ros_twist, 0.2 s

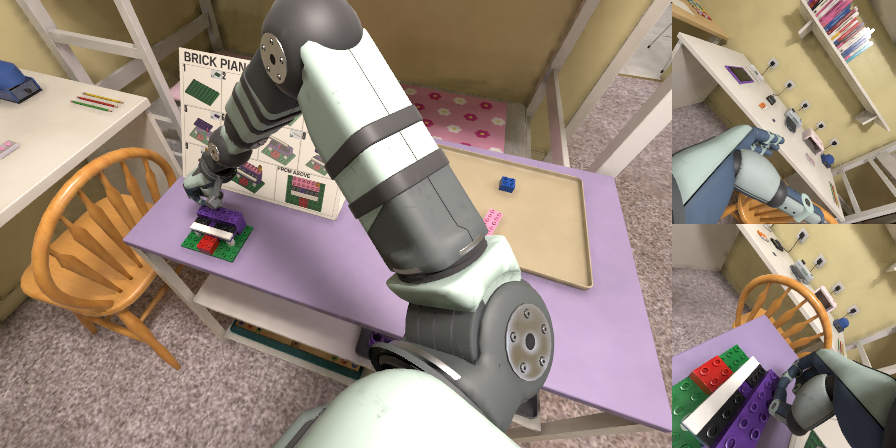R 602 -194 66, 0 0 -100, 91 41 0, 0, tips 14 33 90, 17 43 91, 6 36 57, -9 35 50. L 501 261 257, 78 -62 9, -61 -73 31, 81, tips 13 10 103, 18 -89 104, 3 -89 105, -11 -90 102. Base. Head -47 53. Camera 104 -54 589, 40 -44 -80, -74 -68 0

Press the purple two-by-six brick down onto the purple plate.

right_twist: {linear: {x: 0.002, y: -0.001, z: 0.001}, angular: {x: 0.00, y: 0.00, z: 0.00}}
right_gripper: {position: 0.000}
right_thumb: {thumb_x: 0.000, thumb_y: 0.000, thumb_z: 0.000}
right_index: {index_x: 0.000, index_y: 0.000, index_z: 0.000}
right_middle: {middle_x: 0.000, middle_y: 0.000, middle_z: 0.000}
right_ring: {ring_x: 0.000, ring_y: 0.000, ring_z: 0.000}
left_twist: {linear: {x: 0.000, y: 0.000, z: 0.000}, angular: {x: 0.00, y: 0.00, z: 0.00}}
left_gripper: {position: 0.081}
left_thumb: {thumb_x: 0.000, thumb_y: 0.000, thumb_z: 0.000}
left_index: {index_x: 0.000, index_y: 0.000, index_z: 0.000}
left_middle: {middle_x: 0.000, middle_y: 0.000, middle_z: 0.000}
left_ring: {ring_x: 0.000, ring_y: 0.000, ring_z: 0.000}
cmd_vel: {linear: {x: 0.000, y: 0.000}, angular: {z: 0.00}}
head: {pan: 0.00, tilt: 0.00}
